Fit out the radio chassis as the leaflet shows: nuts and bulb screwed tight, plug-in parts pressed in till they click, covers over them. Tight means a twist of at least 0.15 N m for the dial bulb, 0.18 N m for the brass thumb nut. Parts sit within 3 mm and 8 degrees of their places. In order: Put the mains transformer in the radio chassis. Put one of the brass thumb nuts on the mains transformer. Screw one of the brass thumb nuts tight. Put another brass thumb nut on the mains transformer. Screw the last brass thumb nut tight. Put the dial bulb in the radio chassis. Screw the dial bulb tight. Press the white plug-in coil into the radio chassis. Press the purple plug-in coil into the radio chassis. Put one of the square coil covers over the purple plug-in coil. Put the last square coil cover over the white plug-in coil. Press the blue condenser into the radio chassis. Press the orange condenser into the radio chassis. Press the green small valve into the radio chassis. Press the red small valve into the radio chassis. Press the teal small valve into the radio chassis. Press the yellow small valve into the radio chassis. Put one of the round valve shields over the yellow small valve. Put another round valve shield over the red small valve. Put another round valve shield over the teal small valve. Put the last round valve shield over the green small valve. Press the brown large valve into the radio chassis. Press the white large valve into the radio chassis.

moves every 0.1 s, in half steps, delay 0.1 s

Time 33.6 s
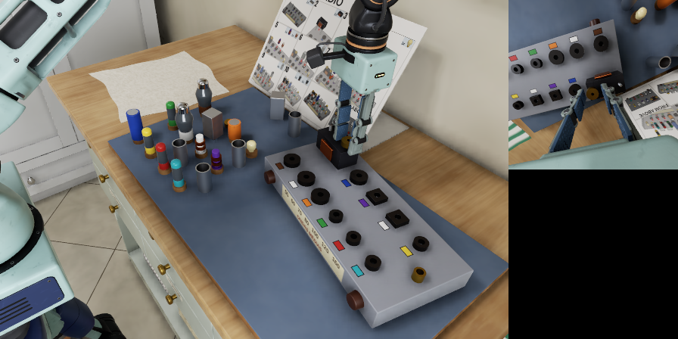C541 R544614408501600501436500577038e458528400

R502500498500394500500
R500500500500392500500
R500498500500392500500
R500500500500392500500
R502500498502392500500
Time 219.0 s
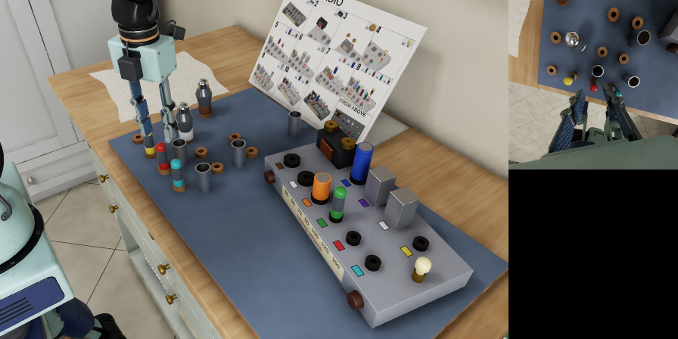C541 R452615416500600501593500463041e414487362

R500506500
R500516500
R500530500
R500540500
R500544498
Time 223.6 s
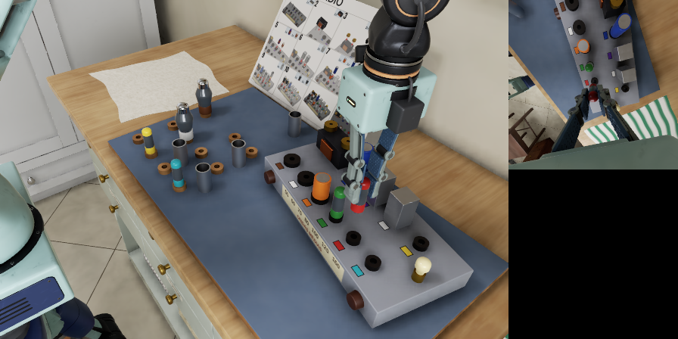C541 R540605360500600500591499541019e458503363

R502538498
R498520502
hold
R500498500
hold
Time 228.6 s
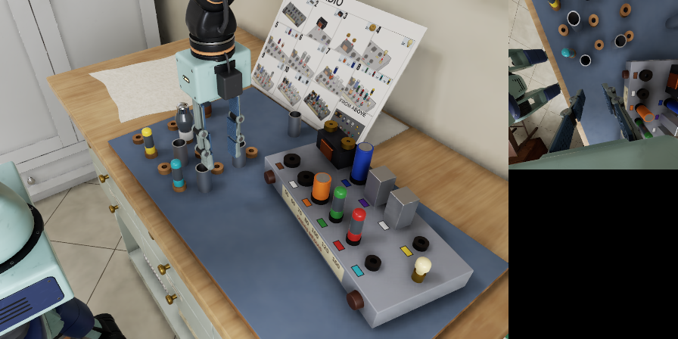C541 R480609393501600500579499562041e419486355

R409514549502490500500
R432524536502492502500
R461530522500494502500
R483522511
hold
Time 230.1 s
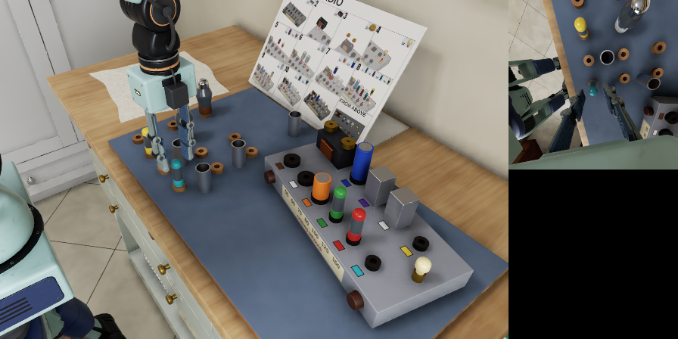C541 R462625403500600500574500567041e420487362

R500530500
R500516500
R500506498
hold
R500500500
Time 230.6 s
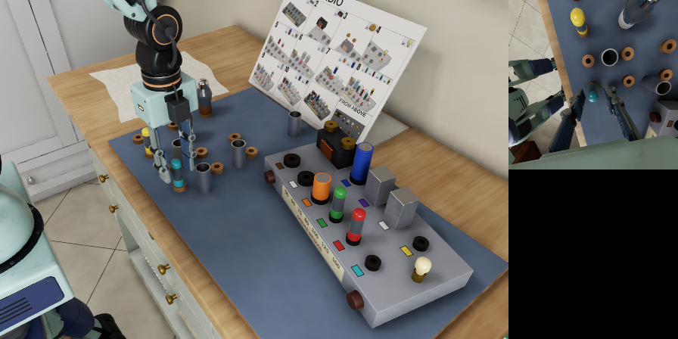C541 R462628403501600500574499567041e422489366

R500500500500500500460
hold
R500500500
hold
hold
hold
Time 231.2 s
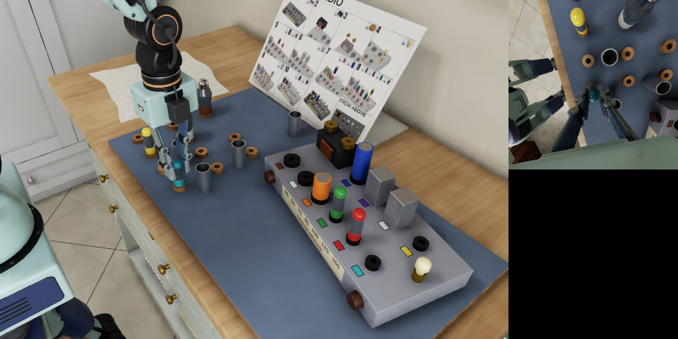C541 R462628403501600500574499567019e422489366

hold
hold
R500480500
R502458498
R510434493502502500500
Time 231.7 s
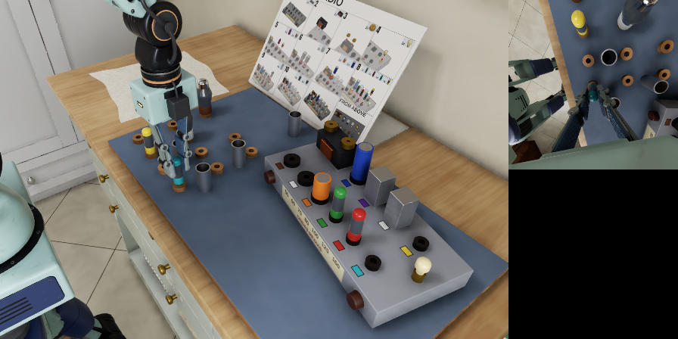C541 R462622403501600501574499567019e420487362

R523424487
R539430474498504500500
R558446463498506500500
R577464452498508502500
R589474443500510502500
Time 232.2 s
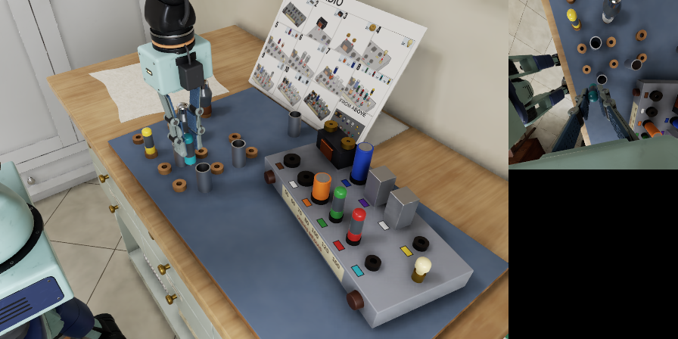C541 R475607395500600501577499564019e417485353

R591478441500510500500
R589480441498510498500
R591480441498510498500e533510522
R591480443498510498500
R591478441498510498500
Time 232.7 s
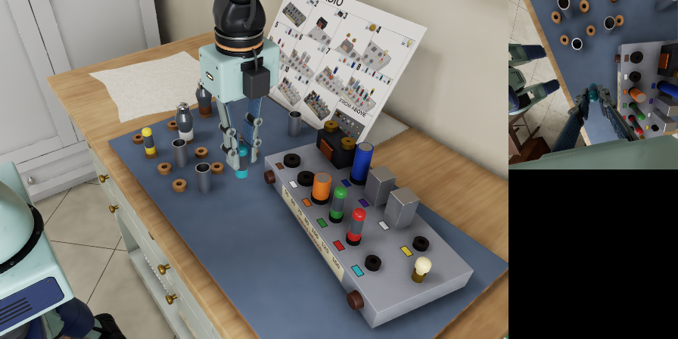C541 R499601378500600501583500556019e426488357

R593478439498510498500
R593480441500510498500
R593480441500510498500
R593478441500510498500
R587482443500510498500
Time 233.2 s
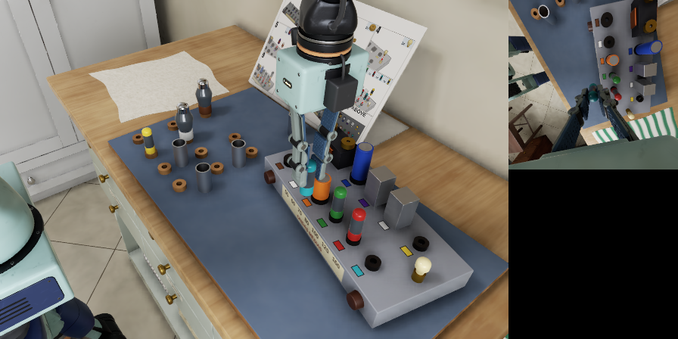C541 R525595361500600501588500548019e443494360

R581492446498508498500
R573502454498506498500
R560516463500506498500
R546530470500506498500e546532502
R533548478
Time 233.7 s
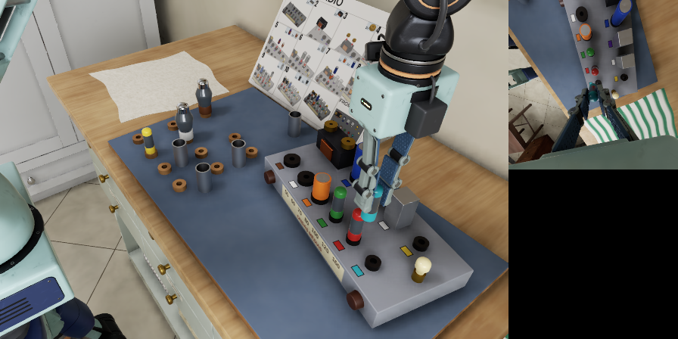C541 R544598349500600500591500542019e459504360

R521558487500502498500
R510552495
R502538498
R500520500
hold
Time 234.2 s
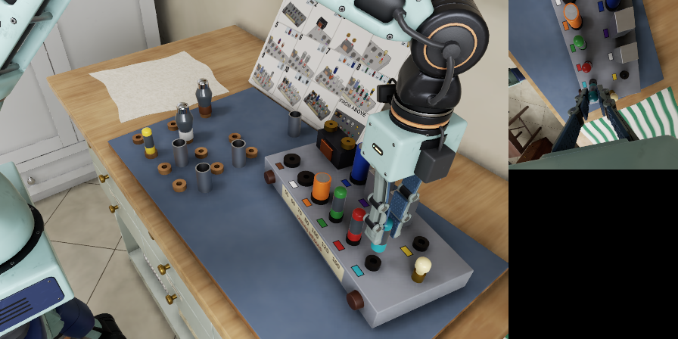C541 R546608348501600500591499541019e464508360

hold
R498500500
hold
hold
R500508500
R500518500
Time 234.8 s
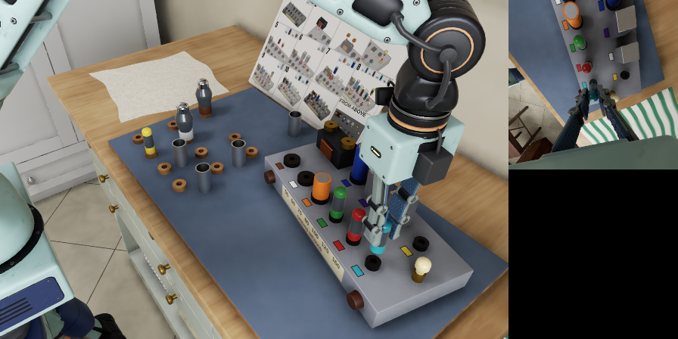C541 R546609348501600500591499541019e464508360

R500526498
R500528498
R500528500
R500526500
R500524500
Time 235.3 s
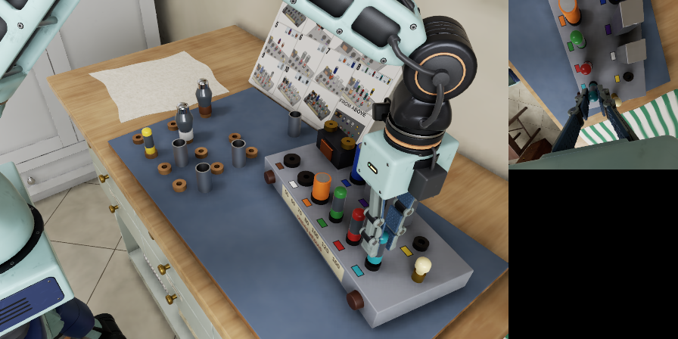C541 R546616347501600500591499541019e466510360

R500526500
R500530500
R500532500
R500532500
R500530500
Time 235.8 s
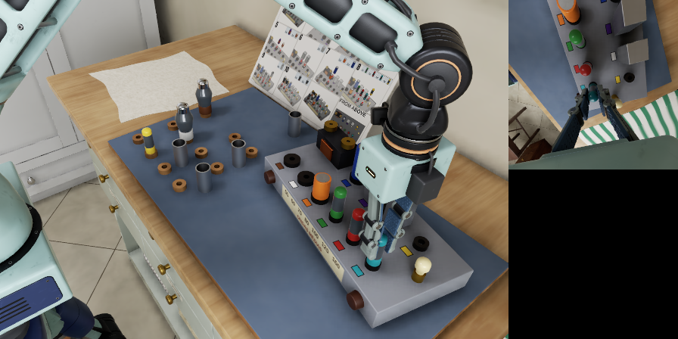C541 R546616347502600500591498541019e467510360

R500516500
R500502500
R500496500
R500494500
hold
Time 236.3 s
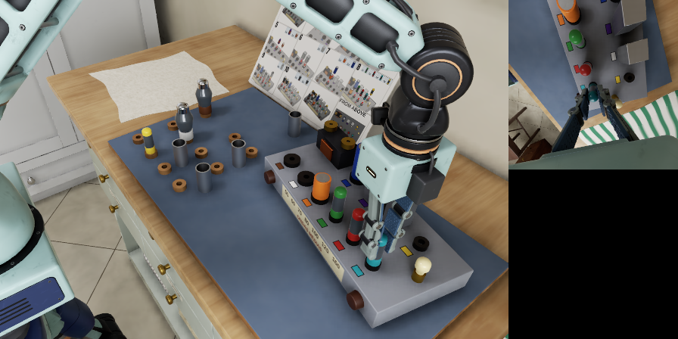C541 R546616347501600500591499541019e466510360

hold
R500496500500500500518
R500498500
hold
hold
hold
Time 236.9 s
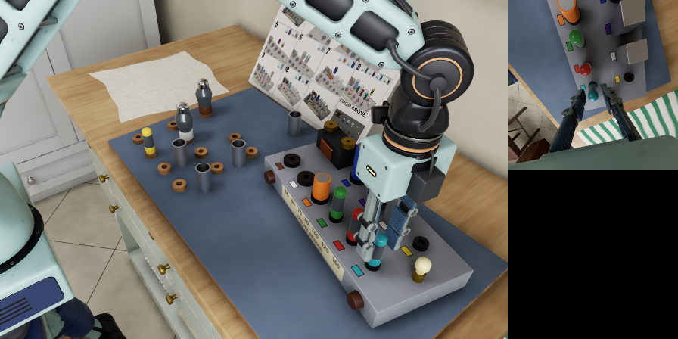C541 R546616347501600500591499541037e466510360

hold
hold
R500502500
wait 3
R500482500e496498508
R498460500500500500504
R492438506
R483432513
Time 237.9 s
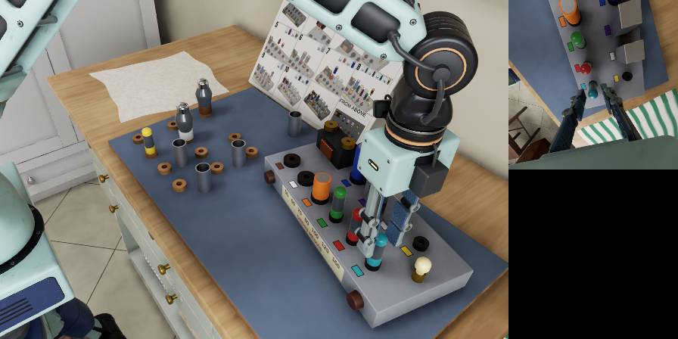C541 R545608348501600500591499541041e463507361

R460450532
R437480549
R425498558
R419506562
R417508564500500502500
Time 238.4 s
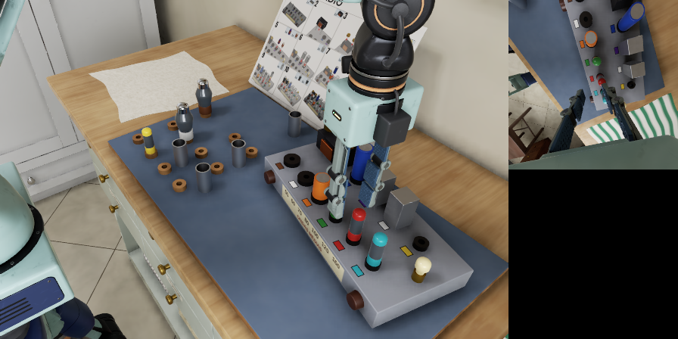C541 R529602361502600500591498541041e447497363

R416508566
R416508566
R416508566e446480503
R416508566
R416508566
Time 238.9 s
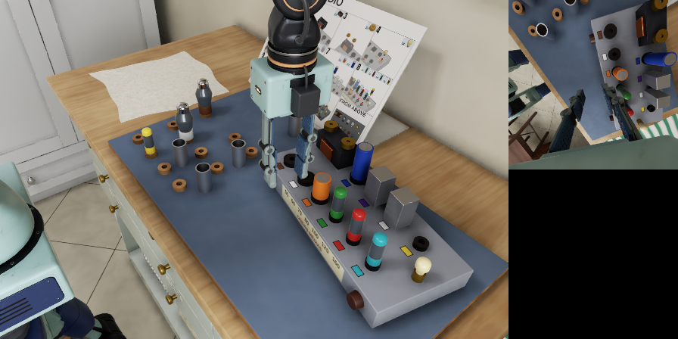C541 R508604377502600500591498541041e431490362

R415508564
R417508564
R416508566
R416510566
R416508566
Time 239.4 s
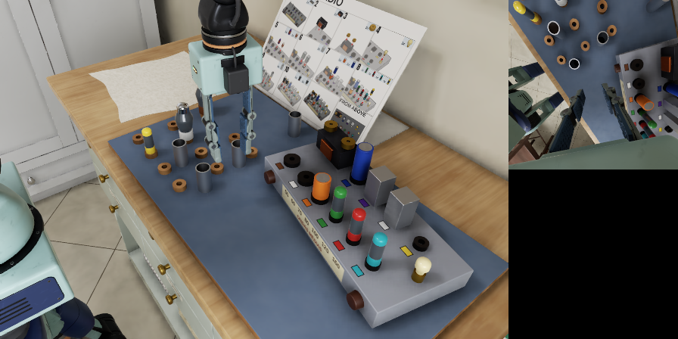C541 R485607395501600500591499541041e420487359

R416508566
R417508564
R417510564
R419508564
R418508566
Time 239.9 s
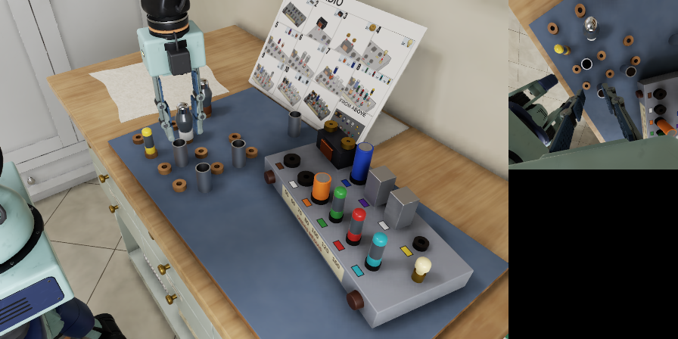C541 R462609413501600500591499541041e415486360

R418508566
R423512560
R444522543
R469528524
R487520511
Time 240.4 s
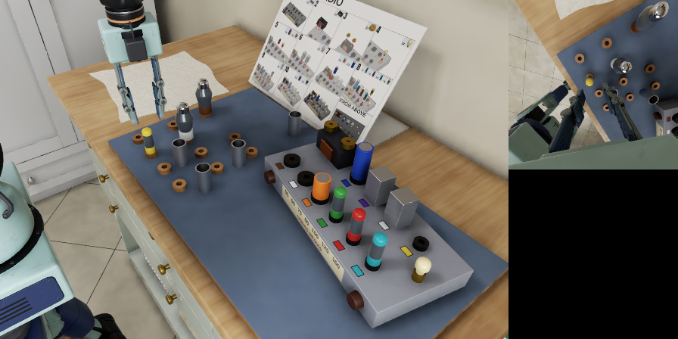C541 R443613428501600500591499541041e413488367

R496506504
hold
hold
hold
hold
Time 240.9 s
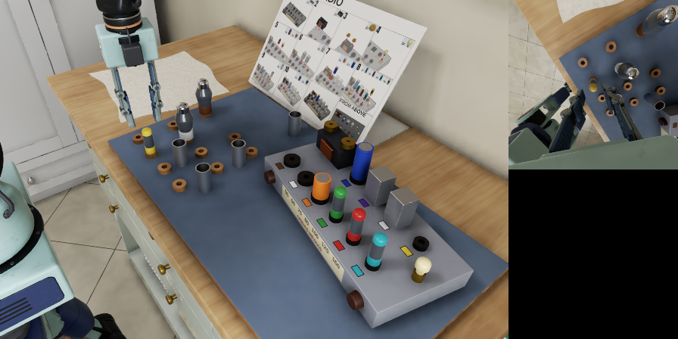C541 R442615429500600501591499541041e413488368

R500506498
R500516500
R500530500e499508524
R500540500
R500544500
R502540500
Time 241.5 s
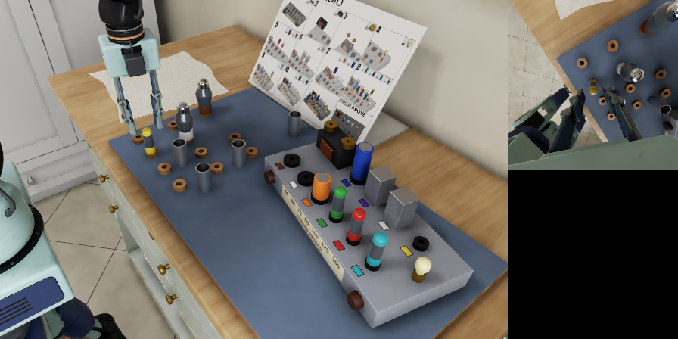C541 R442622429500600501591500541041e414490374

R500530500
R498516500
R500506500
hold
hold
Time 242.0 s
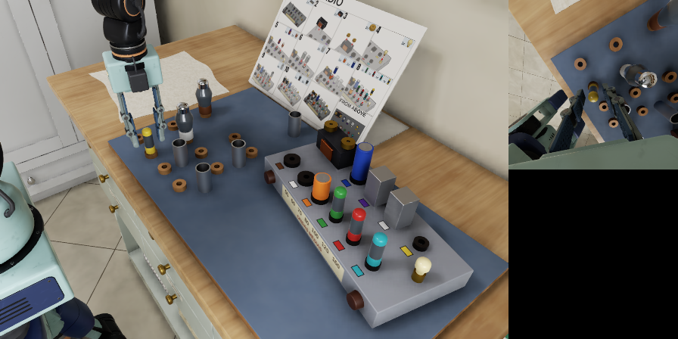C541 R442628429500600501591499541041e415492378

R500500500500500500460
hold
hold
hold
hold
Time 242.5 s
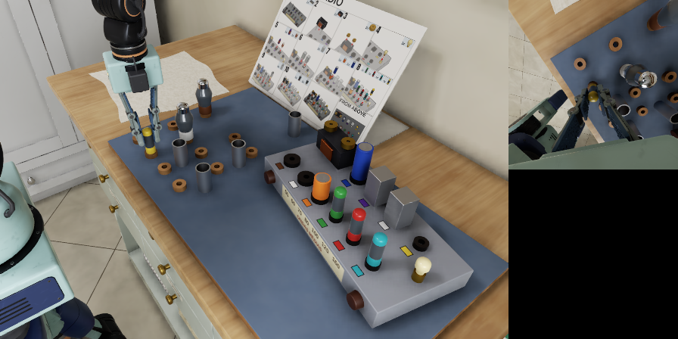C541 R442628429500600501591499541020e415492378

hold
hold
hold
R500480500
R500458498
R508434494
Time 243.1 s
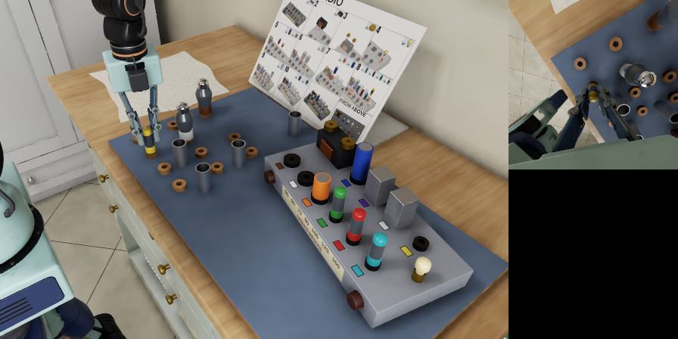C541 R442623429500600501591499541019e414490374

R519422489
R535426482
R548442472
R566458463
R580470456
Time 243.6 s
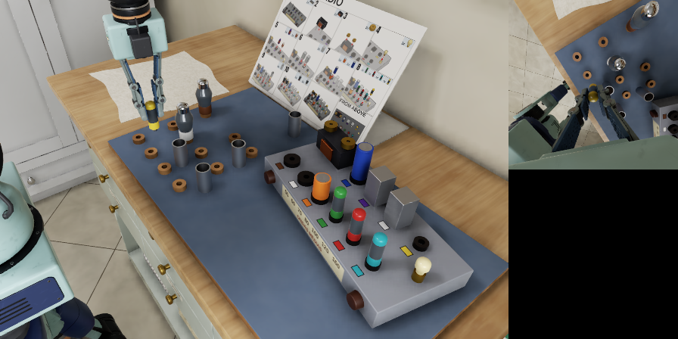C541 R450607424500600501591499541019e414486361

R591480449
R593484447
R595486447
R595486447
R597486445
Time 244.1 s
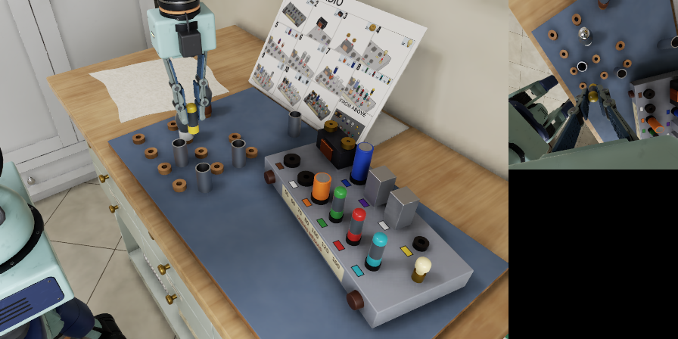C541 R478601408500600501591500541019e419487360

R595484447
R595484447
R593486449e537514524
R593486447
R595486447
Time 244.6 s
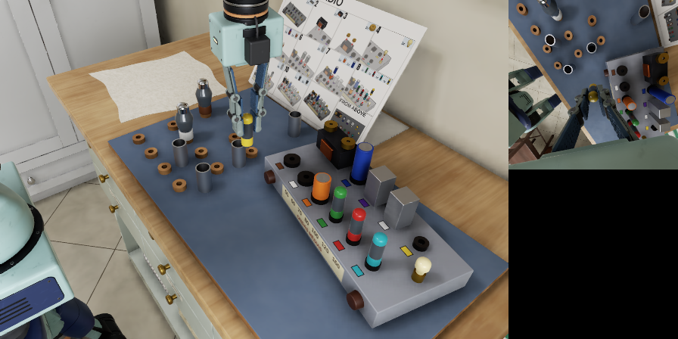C541 R502597395500600501591500541019e429490365

R595486447
R595486445
R593484447
R593486447
R595486447
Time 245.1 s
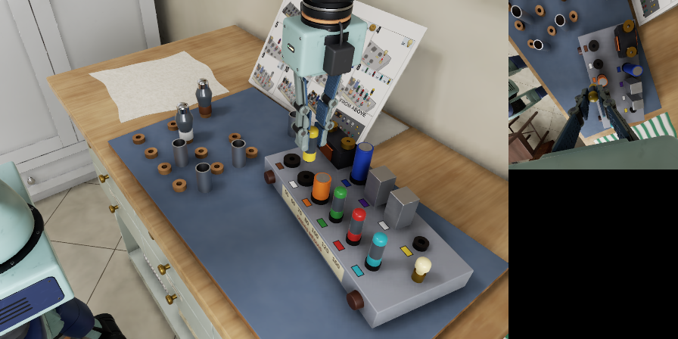C541 R530592378500600501591500541019e446498368

R597486447
R595486447
R591488447e575554490
R585496452
R576508458
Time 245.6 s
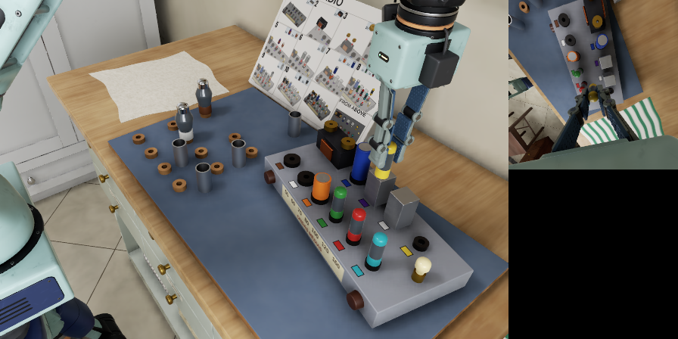C541 R555589364500600500591500541019e468512365

R562526465
R548542472
R533562484
R519572491
R506564496
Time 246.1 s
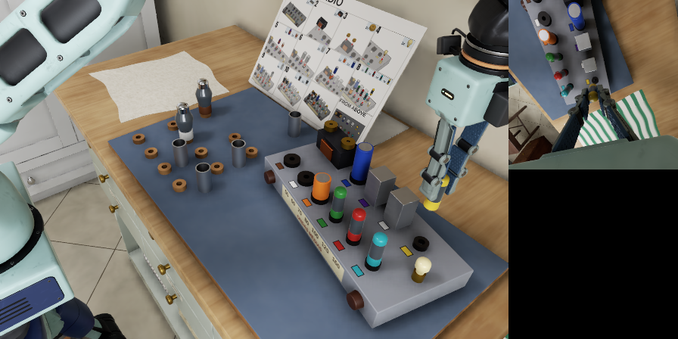C541 R567600358500600500591500541019e479525360

R500544500
R500520502
R500506500
hold
hold
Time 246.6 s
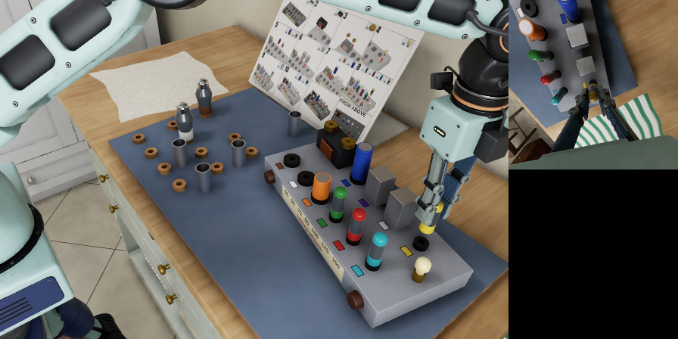C541 R567608357501600500591499541019e480526361

hold
R500508500
R500518500
R500528498
R500530498
R500528498
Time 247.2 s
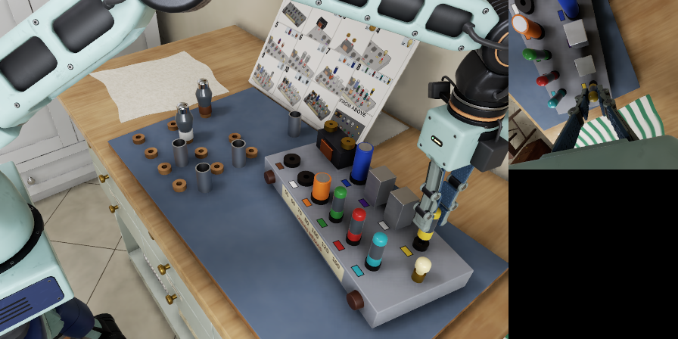C541 R567614357501600500591499541019e480527361

R500524500
R500522500
R500526500
R500530500
R502534500
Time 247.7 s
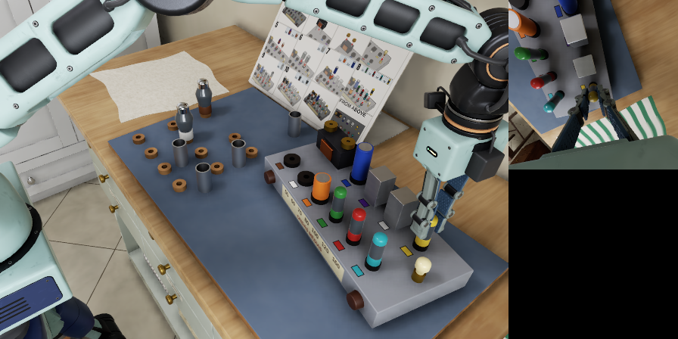C541 R567616357502600500591498541019e481528361

hold
R500530500
R500516500
R500502500
R500496500
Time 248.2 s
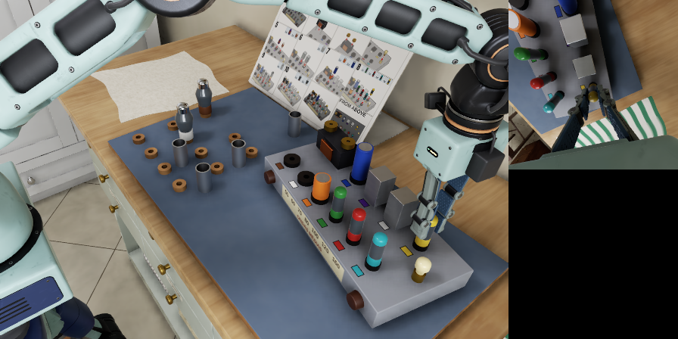C541 R567616357501600500591499541019e481527361

R500494500
hold
hold
R500496500500500500518
R500498500
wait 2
